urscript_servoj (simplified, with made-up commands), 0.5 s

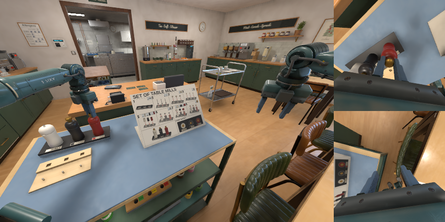R joints 114 41 -102 71 -82 93 50, 578 -303 1079, 16 -6 -98, -37 -93 0, 62. L joints 115 61 -115 65 -77 93 -7, 505 499 1007, 0 -1 -100, -16 -99 1, 24. Torso joints 358. Base. Camera 117 19 1310, 84 18 -51, 21 -98 0
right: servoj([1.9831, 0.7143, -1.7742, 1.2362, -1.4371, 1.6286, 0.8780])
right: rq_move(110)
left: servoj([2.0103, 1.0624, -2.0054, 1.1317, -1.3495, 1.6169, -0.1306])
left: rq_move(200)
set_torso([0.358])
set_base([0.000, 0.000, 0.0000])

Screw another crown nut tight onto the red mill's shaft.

right: servoj([1.9811, 0.7146, -1.7747, 1.2372, -1.4378, 1.6268, 0.8788])
left: servoj([1.9799, 1.0702, -1.9558, 1.1353, -1.3770, 1.6272, -1.2397])
left: rq_move(255)
set_torso([0.359])
